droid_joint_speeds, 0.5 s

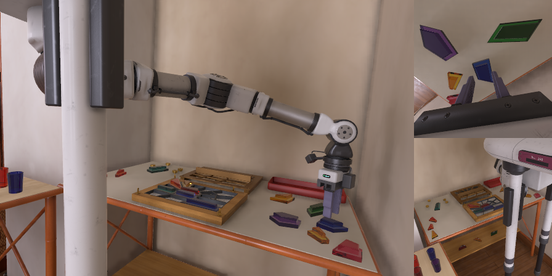R joints 28 94 110 63 78 74 -144, 590 -545 52, 1 0 -100, 83 -56 0, 38. Torso joints 638. Base. Camera -113 -375 297, 96 28 -10, 29 -96 6

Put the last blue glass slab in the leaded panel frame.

[0.02, -0.07, 0.04, -0.05, 0.03, -0.06, 0.01, 0.65, 0.000, 0.000, 0.000, 0.000]
